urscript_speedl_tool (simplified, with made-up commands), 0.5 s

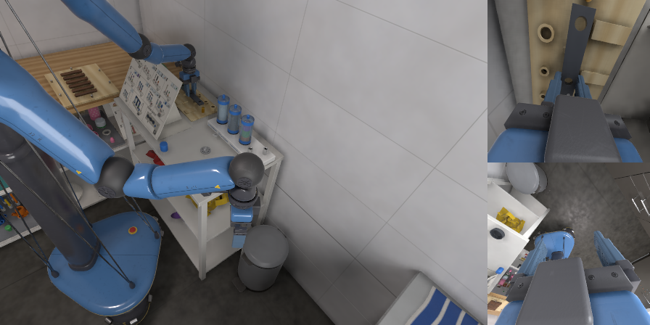R 53 664 401, 0 100 0, 4 0 -100, 94. L -195 877 1332, 4 100 -5, -78 0 -62, 29. Base. Camera 931, 8 72 69, 99 -11 0

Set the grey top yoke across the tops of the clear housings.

right: speedl(in_tool([0.000, 0.000, 0.000, 0.00, 0.00, 0.00]), a=5)
right: rq_move(0)
left: speedl(in_tool([0.154, 0.077, -0.119, 0.00, 0.00, 0.00]), a=5)
left: rq_move(208)
set_base([0.000, 0.000, 0.000])
